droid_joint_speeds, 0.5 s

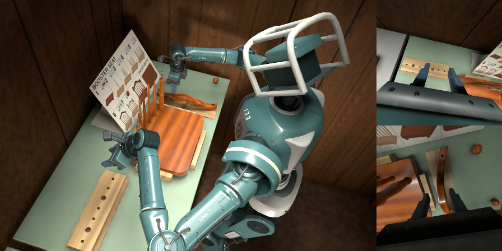R joints 52 38 -52 83 -120 97 22, 518 -258 135, 0 0 -100, 18 -98 0, 48. L joints 85 74 -75 129 -120 80 64, 472 312 346, 64 9 -76, 16 -99 1, 46. Torso joints 446. Base. Camera 35 763 1302, 22 -57 -79, -89 -44 7

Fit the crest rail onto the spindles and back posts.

[-0.24, 0.14, -0.02, 0.20, -0.04, -0.16, 0.09, 0.60, 0.00, 0.00, 0.00, 0.00, 0.00, 0.00, 0.00, 0.58, 0.000, 0.000, 0.000, 0.000]
